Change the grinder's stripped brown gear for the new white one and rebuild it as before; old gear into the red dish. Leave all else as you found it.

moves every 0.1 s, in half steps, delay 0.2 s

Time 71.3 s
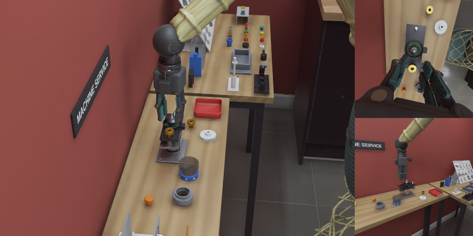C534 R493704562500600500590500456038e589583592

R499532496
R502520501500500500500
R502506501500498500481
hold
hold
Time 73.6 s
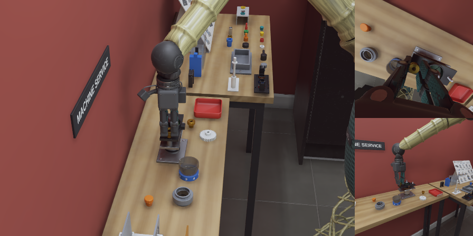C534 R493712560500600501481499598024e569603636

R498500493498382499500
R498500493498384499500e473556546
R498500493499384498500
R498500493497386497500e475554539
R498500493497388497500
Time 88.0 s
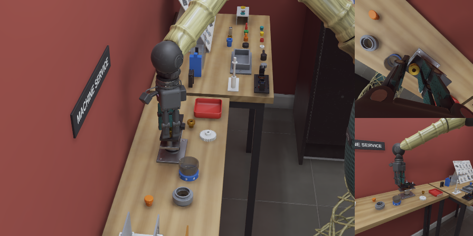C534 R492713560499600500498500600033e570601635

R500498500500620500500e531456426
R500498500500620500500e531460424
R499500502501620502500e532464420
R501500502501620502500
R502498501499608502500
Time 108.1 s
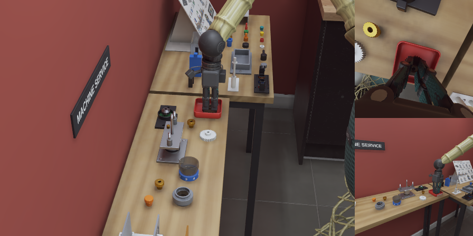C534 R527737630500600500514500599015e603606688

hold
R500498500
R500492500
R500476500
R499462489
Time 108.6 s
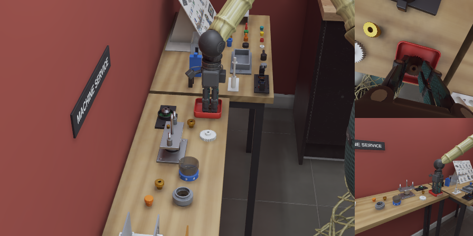C534 R527737630500600500514500599034e603606688

R499456466
R496462439e489478466
R491474411e467478447
R491488396e452478433
R493498396e449482428
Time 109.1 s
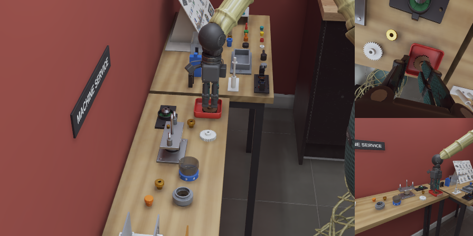C534 R526727618500600500514500599034e602600680

R492504407e452488433
R494510424e458494443
R496512441e467498456
R497512460e475502470
R498512477e484504483
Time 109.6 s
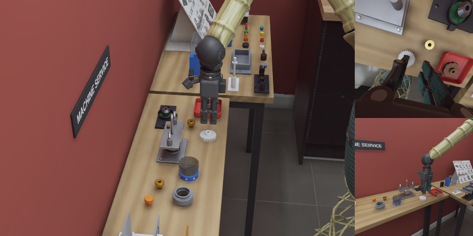C534 R524729595500600501514499599034e590597663

Re491502493
R501502498
hold
hold
hold
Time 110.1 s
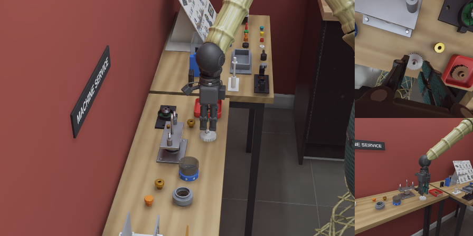C534 R524730592500600500514500599034e588597661

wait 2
R498518499
R498536499
R500538500e479514492
R500528500e484512498
R500514500e492506498
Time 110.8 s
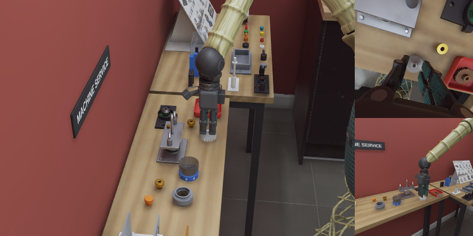C534 R523736592500600500514500599034e584599659

R500504500e498502499
hold
hold
R500500500500500500466
hold
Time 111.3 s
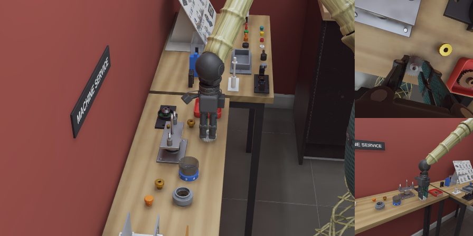C534 R523738593500600500514500599034e583600659

hold
hold
hold
hold
R501478498
R499454498
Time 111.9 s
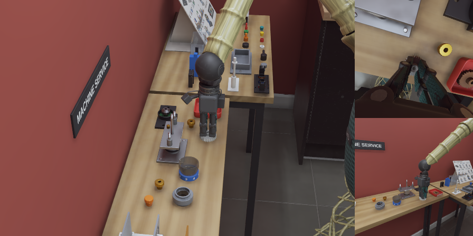C534 R523738593500600500514500599016e583600659

R491428493e532480513
R481412486e530482510
R465406476e521482500
R453406466e508486486
R443412457e495490474
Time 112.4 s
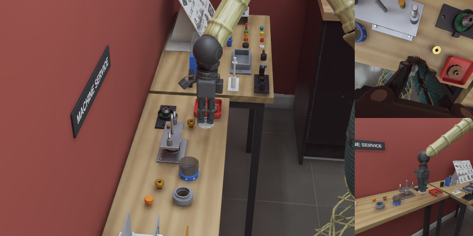C534 R519719590500600500514500599016e590595661

R436420453e483494464
R430434452e472500457
R430450452e467506454
R439474458e464510457
R449496465e464512463
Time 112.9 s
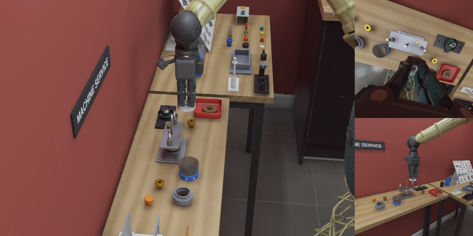C534 R502699578500600500514500599016e585594651

R468512479e473512476
R486520490e485510488
R499514498e494506498
hold
hold
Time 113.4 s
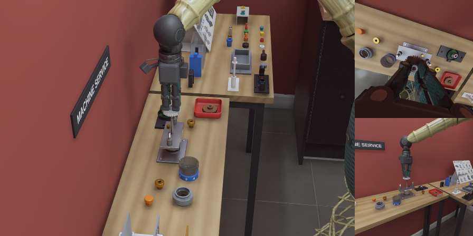C534 R494700574500600500514500599016e579597646

hold
R500500500
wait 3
R500502500
R499504502
R499506502
R500508500
R501508498
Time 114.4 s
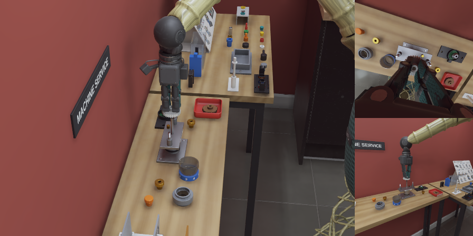C534 R494701574500600500514500599015e579597646

R501508498
R502508501
R500510500
R498512499
R500510500
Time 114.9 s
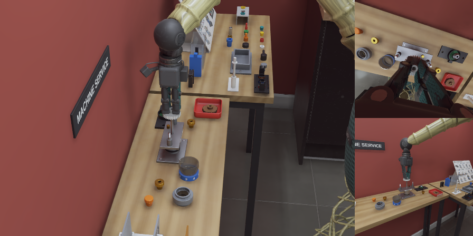C534 R495704574500600500514500599016e578598645

R500508500
R500508500
R500510500
R500510500
hold
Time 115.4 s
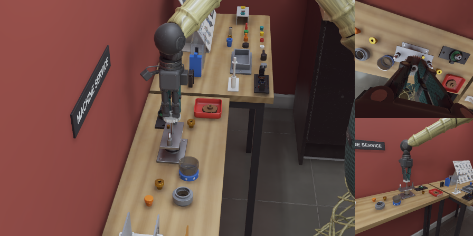C534 R495706574500600500514500599016e577598645

hold
hold
R501518498e491508502
R500538500e484514500
R498554499e481518495
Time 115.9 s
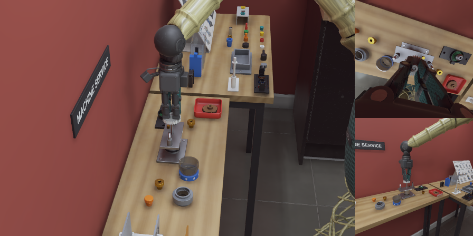C534 R495708574500600500514500599016e576599645

R500554500e481518493
R500544500e485514496
R500528500e488510497
R500514500e494506498
Re498502499
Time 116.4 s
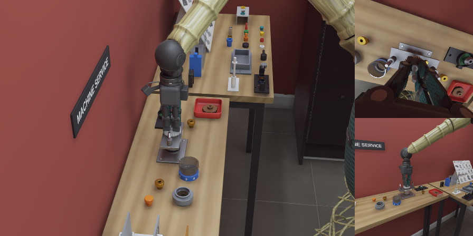C534 R495720574500600500514500599015e572603644

hold
hold
R500500500
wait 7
R500500500500500500518
hold
hold
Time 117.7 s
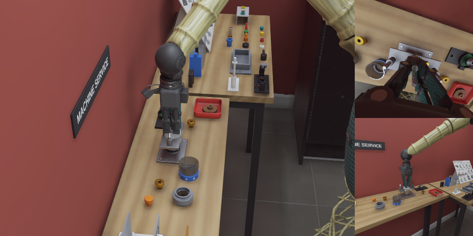C534 R495721574500600500514500599018e572603644

hold
hold
R501484498
R501462498
R500436500
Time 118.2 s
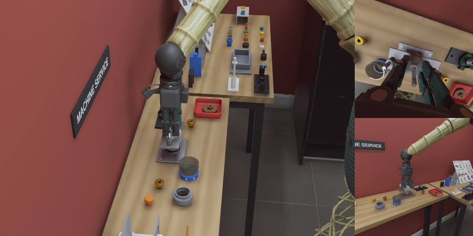C534 R494720574500600500514500599034e572603644

R500416500e530476510
R499420510e530480519
R496444530500500500535e524488525
R489478561e519500543
R487510594e515514560
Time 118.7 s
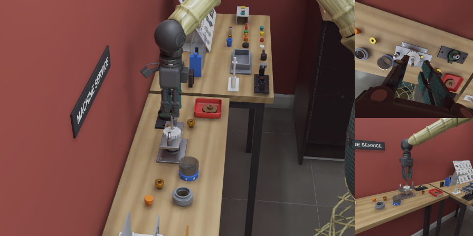C534 R494702577500600500514500599034e580597648

R486536610e510526569
R485550614e508532569
R485558608e504536561
R487562600e502536554
R489560586e498534545
